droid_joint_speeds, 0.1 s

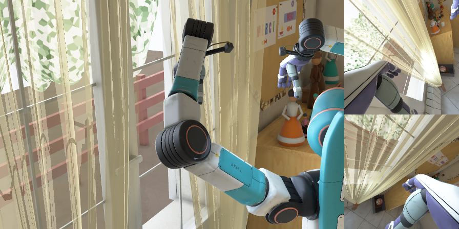R joints 145 22 -87 94 -73 98 -106, 382 10 1525, 0 0 -100, 100 0 0, 93, tips 15 -10 122, 21 103 119, 4 105 123, -13 105 119, -28 101 98. L joints 23 127 28 98 127 -94 23, 287 348 1568, 0 0 -100, -100 0 0, 93, tips 15 10 122, 21 -103 119, 4 -105 123, -13 -106 119, -28 -101 98. Torso joints 540. Camera -1055 698 1976, 93 -19 -32, -22 -98 -4

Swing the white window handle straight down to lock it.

[-0.01, 0.00, -0.01, 0.00, -0.01, -0.01, 0.00, 0.00, 0.000, 0.000, 0.000, 0.000, 0.000, 0.000, 0.000, 0.000, 0.000, 0.000, 0.000, 0.000, 0.000, 0.000, 0.000, -0.01, 0.00, 0.00, 0.00, -0.01, 0.01, 0.00, 0.00, 0.035, -0.020, 0.005, 0.000, -0.015, -0.005, 0.000, 0.000, 0.000, 0.000, 0.000, 0.000, 0.000, 0.000, 0.000, 0.000]
